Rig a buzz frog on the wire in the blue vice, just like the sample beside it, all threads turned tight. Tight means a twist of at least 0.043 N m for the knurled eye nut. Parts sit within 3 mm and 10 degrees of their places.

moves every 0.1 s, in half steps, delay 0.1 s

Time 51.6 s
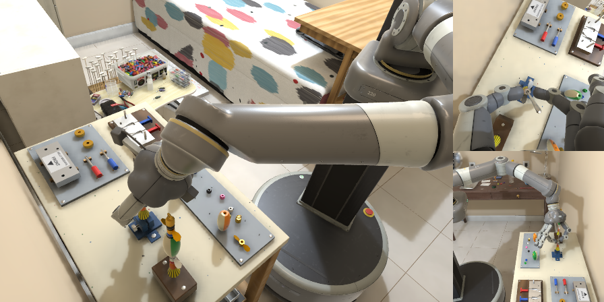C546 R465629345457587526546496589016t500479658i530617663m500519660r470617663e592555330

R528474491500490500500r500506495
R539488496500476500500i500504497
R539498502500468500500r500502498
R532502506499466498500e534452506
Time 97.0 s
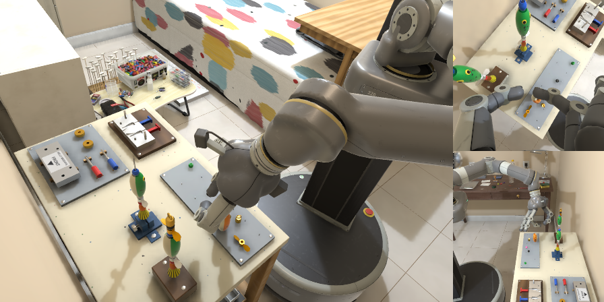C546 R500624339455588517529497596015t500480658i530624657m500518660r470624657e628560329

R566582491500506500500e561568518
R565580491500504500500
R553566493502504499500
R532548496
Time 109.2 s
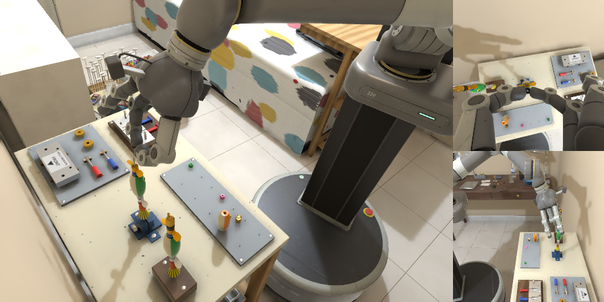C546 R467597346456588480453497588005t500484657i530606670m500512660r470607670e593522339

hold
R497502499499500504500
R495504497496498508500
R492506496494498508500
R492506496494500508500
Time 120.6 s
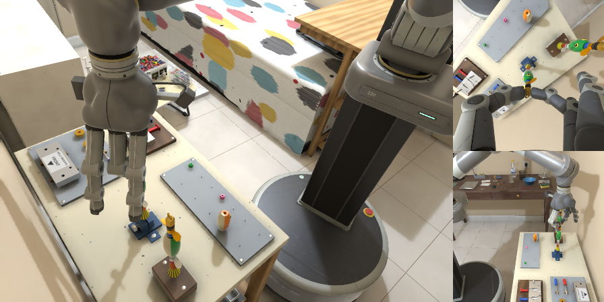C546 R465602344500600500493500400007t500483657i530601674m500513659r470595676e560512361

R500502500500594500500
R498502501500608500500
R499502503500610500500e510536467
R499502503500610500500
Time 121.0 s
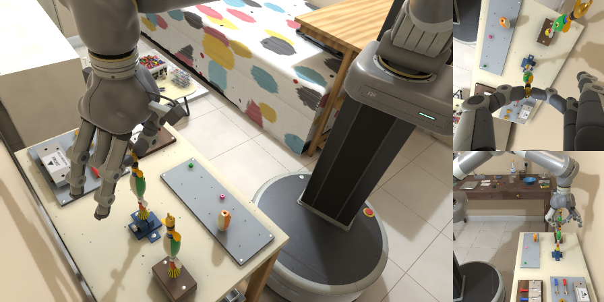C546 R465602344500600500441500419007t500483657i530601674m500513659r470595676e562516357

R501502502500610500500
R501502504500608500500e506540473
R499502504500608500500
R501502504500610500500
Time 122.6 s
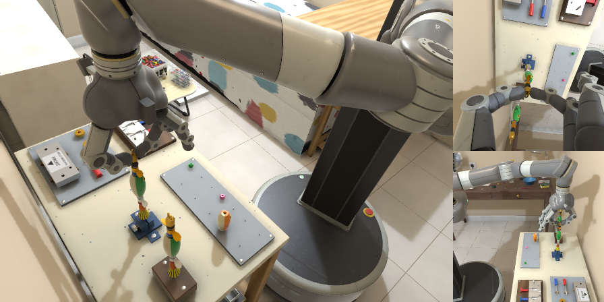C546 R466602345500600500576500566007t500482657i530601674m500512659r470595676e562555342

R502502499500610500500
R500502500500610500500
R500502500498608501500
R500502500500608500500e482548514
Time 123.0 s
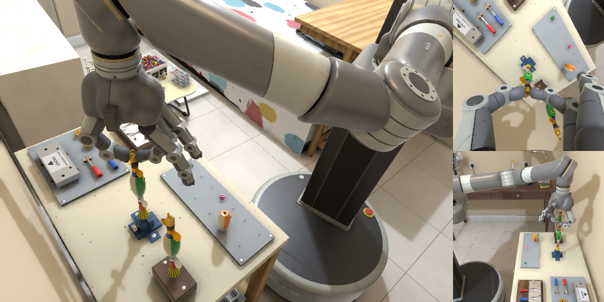C546 R466602344500600500599500487007t500482658i530601674m500512659r470595676e559566343

R500502500499604498500t500506498m500493497
R500504500497578499500t500502499m500498499
R501502502498546501500t500499500m500501500e498504501
R501498502500508500500t500497500m500502500
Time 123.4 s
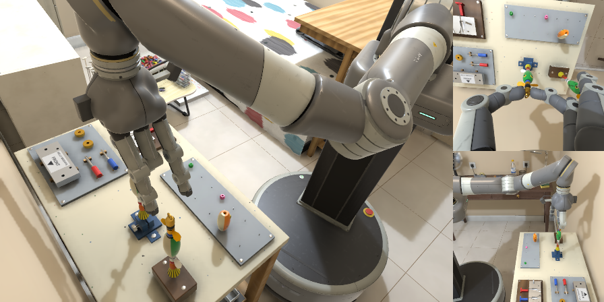C546 R466602344500600500565500424008t500482658i530601674m500513659r470595676e556574346

R501492502500472500500t500496500m500502500
R501482502500432500500m500502500
R501472502500402500500m500502499
R503474501500390500500t500500499i500504497m500503500r500505498
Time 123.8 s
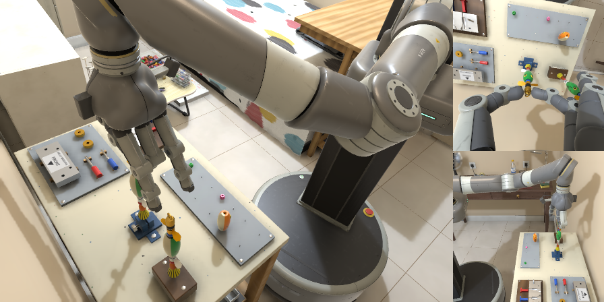C546 R466600345500600500578500438014t500479658i530601674m500515660r470595676e557568344

R502482499501386502500t500501500i500513492r500517491
R500492500501386502500i500518488m500502501r500520489e515450495
R500498500500388500500r500519488e515456499
R499500503500388500500i500508493r500515489
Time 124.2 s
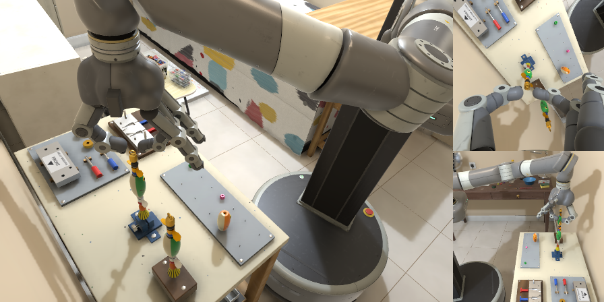C546 R466596345500600499598500520016t500479657i530612667m500518660r470608669e561554342

R499498503501388502500i500506495m500501500r500510492
R501498502501390502500i500505496r500507494e512452504
R500498500501390502500i500505496
R498498501500388500500i500505496e504456511
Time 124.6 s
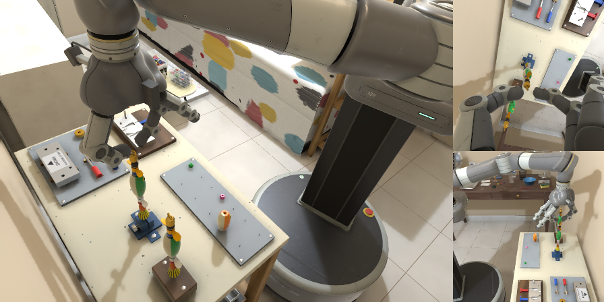C546 R466597345500600500547500588017t500479658i530620661m500519660r470623659e563542343

R500498500500388500500
R498500501501388502500
R499498498501388502500i500502498
R500498500500388500500e499458521
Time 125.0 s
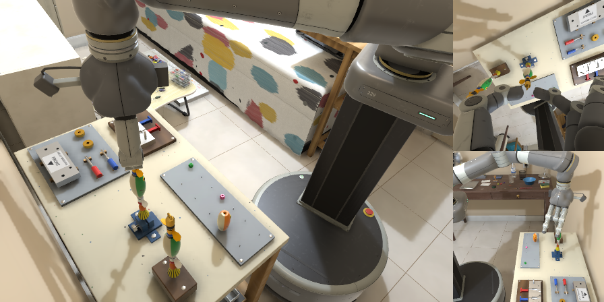C546 R465597345500600500463500593017t500479658i530623659m500519660r470624657e564531347

R498500501500388500500
R498500501500390500500i500503497
R499498498500390500500e497462524
R502498499500388500500
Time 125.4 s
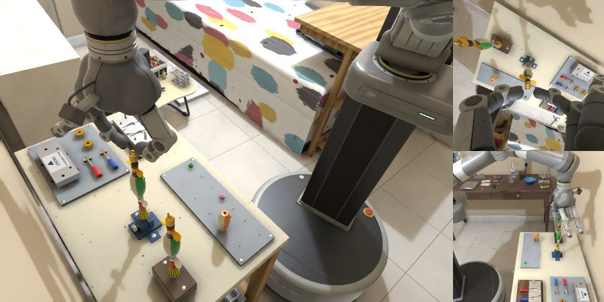C546 R465597345500600500405500531017t500479658i530622659m500519660r470624657e563521352

R501500497500388500500
R500504500501388502500e494470527
R500512500500388500500
R501520497500388500500e489480525
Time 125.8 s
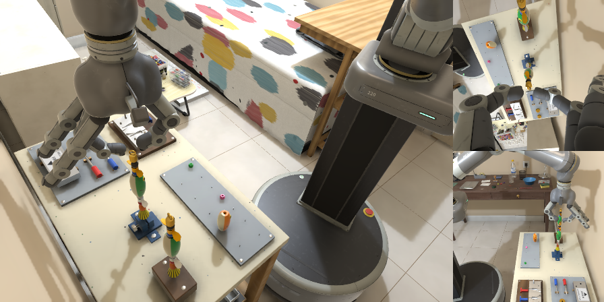C546 R465597345500600500415500447017t500479658i530622659m500519660r470624657e562514359

R500524500498394501500t500504500i500503498m500496500e490484520
R503520501500422500500t500505500m500495500e490490516
R502512499500454500500
R499506498500478500500t500504500m500501500
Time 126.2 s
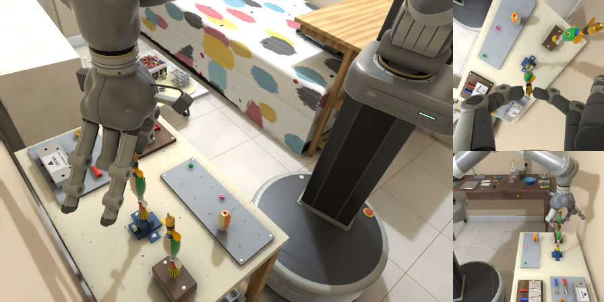C546 R465602345500600500476500403012t500481658i530623658m500517660r470624657e560510364

R500502500t500500499m500498499
Rt500502498i500495504m500493496r500495504
Rt500504497i500493506m500488494r500493506
R500500500500508500500t500505497i500493506r500493506
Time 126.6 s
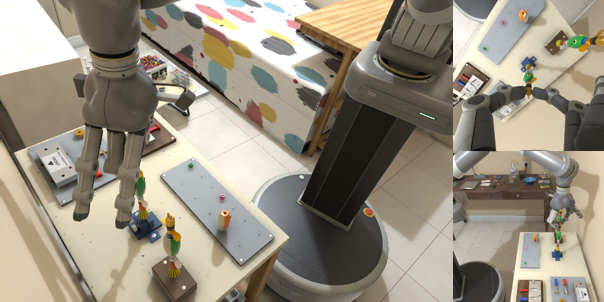C546 R465602344500600500486500401010t500483657i530624657m500516660r470624658e559510364

R498500501500546500500t500506497i500492506r500492506
R499500503500588500500i500492506m500490495r500492506
R501500502500604500500i500492506r500492506e512526467
R499500503500606500500i500492505r500492505
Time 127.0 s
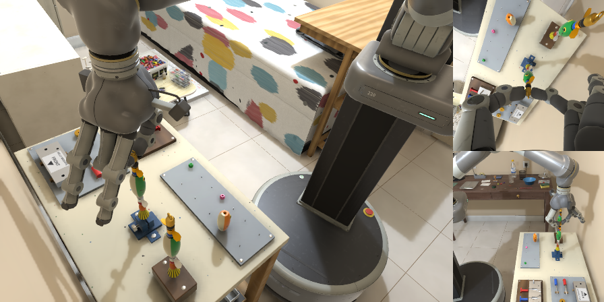C546 R465602344500600500452500412008t500483657i530614665m500514659r470614665e560512362

R499500503500608500500i500492505r500492505
R501500502500608500500i500492505r500492505e509534470
R501500504500606500500i500492505r500492505
R501500504500606500500i500492504r500493504
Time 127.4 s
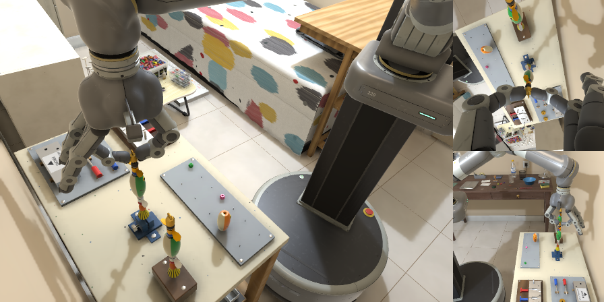C546 R465602344500600500403500476007t500483657i530605671m500514659r470605671e563519355

R501500504500608500500e506540473
R501500504500608500500
R501502502500606500500i500496501r500498501
R501500504500606500500e501544479
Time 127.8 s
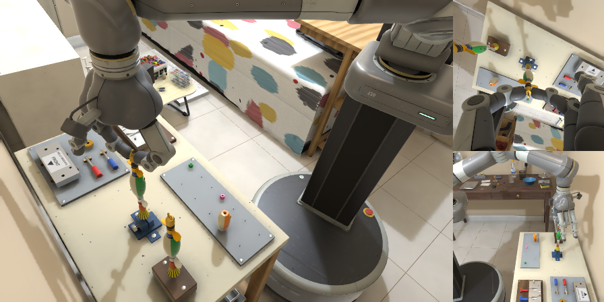C546 R465602345500600500417500556007t500483657i530597675m500514659r470599675e564527349

R501500504500606500500
R503502501498606501500
R503500503498606501500e499548484
R503500503499608498500
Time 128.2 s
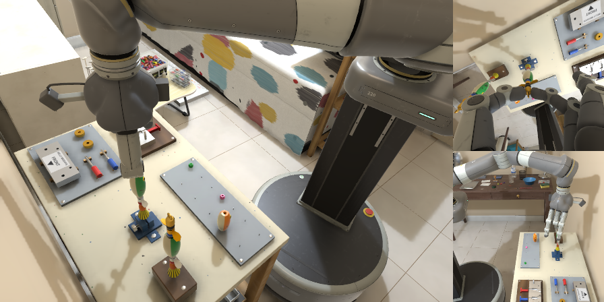C546 R465602345500600500484500599007t500483657i530594676m500513659r470598675e565536344

R501502502499606498500
R501502502500606500500e495550491
R503502501500608500500
R503502501500608500500
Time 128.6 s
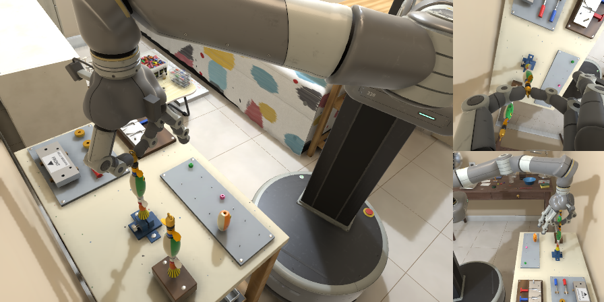C546 R466602345500600500562500578007t500483657i530594676m500513659r470598676e563547342

R501500502500606500500e489550499
R501502502499606498500
R503502501497606499500
R501500502498608501500
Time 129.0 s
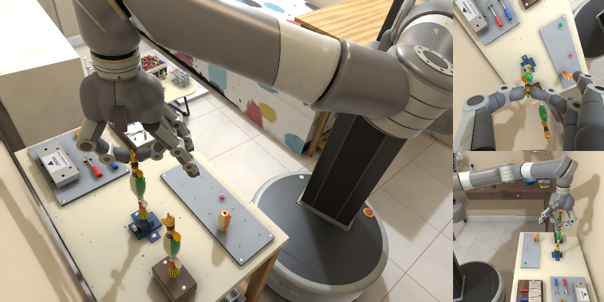C546 R466602344500600500600500507007t500482657i530594676m500513659r470598676e561558342

R501502502500608500500
R501502502500602500500t500505497m500494497e482546510
R501500502499576498500t500502499m500498499
R501500502499544498500t500499500m500501500
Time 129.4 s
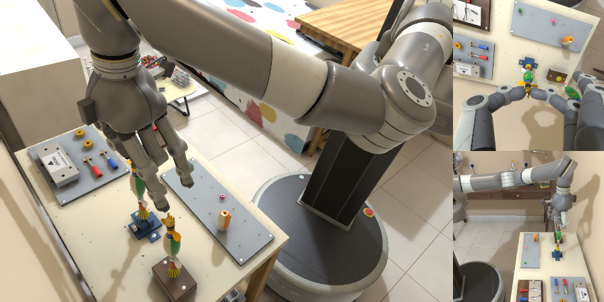C546 R465602344499600500573500432007t500482657i530594676m500513659r470598676e559568343

R501496502500506500500t500497500m500502500
R503492501500472500500t500496500m500503500
R503482501500432500500t500497500
R501474502500400500500i500507497m500502500r500506497e515444493
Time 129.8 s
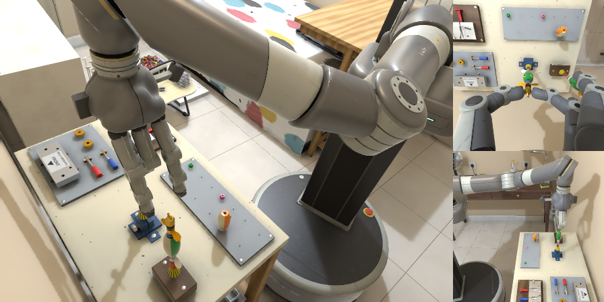C546 R466602344500600500567500426012t500480657i530594676m500515659r470598676e558568344

R501476502500388500500i500515492m500502500r500515491e509438495
R501482502500388500500t500500501i500522488m500502501r500516490e511440496
R500492500500388500500i500518489r500515490e516442499
R500498500500388500500i500513491r500514490e511448503
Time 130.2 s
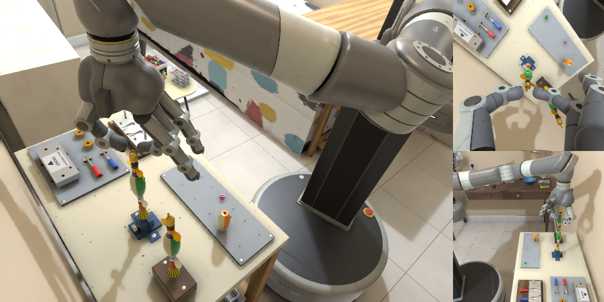C546 R466597345500600500600500498016t500478657i530607670m500518659r470609669e561554342

R500496500500388500500i500510492r500511491
R501498502501388502500
R501500502501386502500i500505496r500504496e511452507
R500500500500388500500
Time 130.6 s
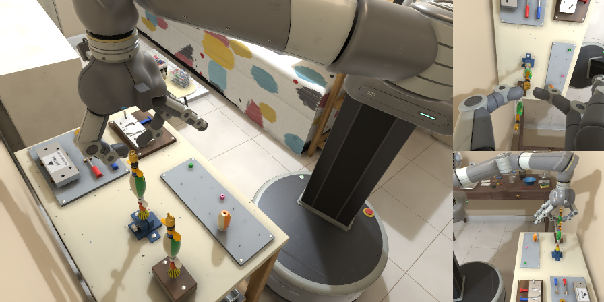C546 R466596345500600500565500576017t500479658i530622659m500518660r470622659e563542343

R498500501500388500500e502454514
R498498501500388500500i500501499
R500498500500388500500
R500498500499388503500e502454520
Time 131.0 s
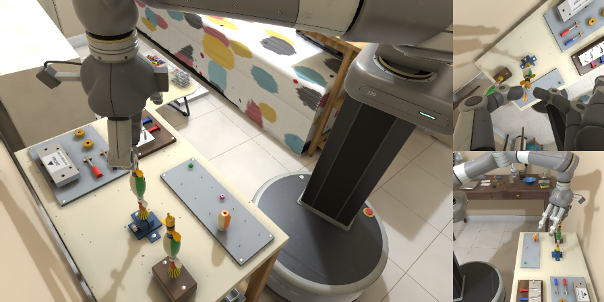C546 R466597345501600500483500599017t500479658i530624657m500518660r470624657e564531347

R498498501499388503500
R500500500500388500500
R500500500502388499500e494464525
R500500500500388500500
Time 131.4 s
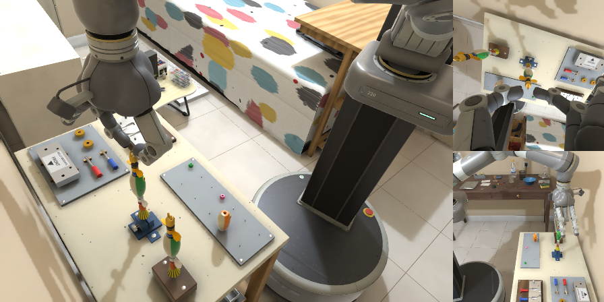C546 R465597345500600500413500550017t500479658i530625657m500518660r470624657e563521353

R501504497500388500500
R500510500500388500500e494474525
R499520498500388500500e492482521
R499526498500394500500t500505500m500496500e490484522
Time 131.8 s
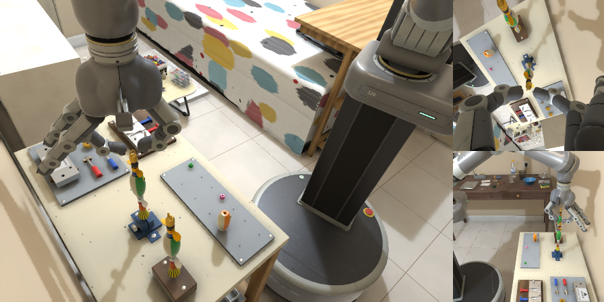C546 R465598345500600500406500465017t500479658i530625657m500518660r470624657e562514359

R500522500500420500500m500495500e493488517
R501512502500452500500t500505500m500495500
R502506499500478500500t500504500m500499500
Rt500500499i500499501m500497498r500499501
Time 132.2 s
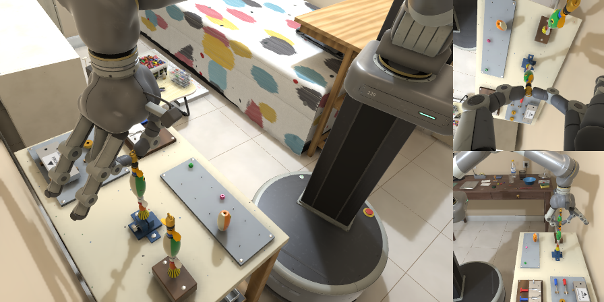C546 R465602345500600500444500417010t500482658i530625657m500516661r470624657e560511362

Rt500502498i500494505m500493496r500496504
Rt500505496i500493506m500488493r500493506
R500500500500508500500i500493506r500492506
R500498500500546500500t500506497i500492506m500489495r500492506
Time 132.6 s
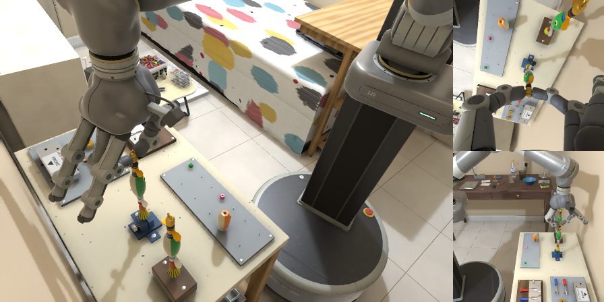C546 R465603344500600500446500416008t500483657i530621660m500515659r470622660e560511363

R501498502500588500500i500492506r500492506
R501500502500604500500i500492506r500492505e513528468
R501500502500606500500i500492505r500492505
R501500502500608500500i500492505r500492505
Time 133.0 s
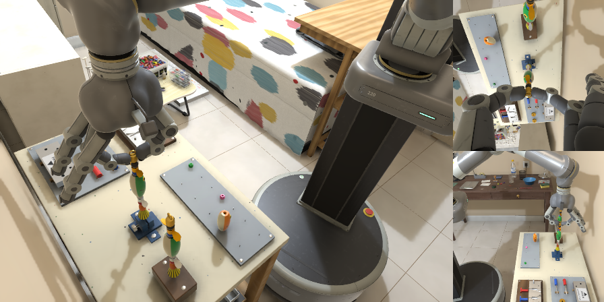C546 R465602345500600500410500457008t500483657i530612667m500514660r470612667e561515358

R501500502500608500500i500492505r500492505e510534472
R501500502500606500500i500492505r500492505
R501500502500606500500r500491504
R501500504500606500500i500496502r500493504e506540475
